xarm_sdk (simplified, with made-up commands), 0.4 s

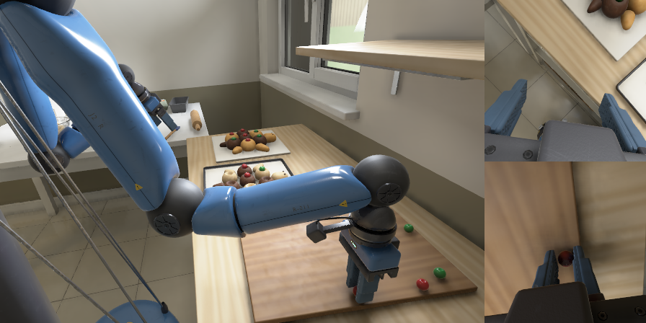R 381 -550 31, 0 0 -100, -55 -83 0, 22. L 438 251 173, 52 5 -85, 10 -100 0, 94. Base. Camera 12 -675 459, 59 68 -43, 74 -67 -6
right.set_servo_cartesian([381.1, -549.7, 31.4, 180.0, 0.2, -33.7])
right.set_gripper_position(203)
left.set_servo_cartesian([438.3, 251.5, 172.9, 179.9, -31.5, 5.6])
left.set_gripper_position(850)
base.move(0.0, 0.0, 0.0)

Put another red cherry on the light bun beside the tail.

right.set_servo_cartesian([380.8, -549.3, 28.6, 180.0, 0.2, -33.7])
right.set_gripper_position(154)
left.set_servo_cartesian([438.2, 251.5, 172.9, 179.9, -31.5, 5.6])
base.move(0.0, -0.1, 0.0)
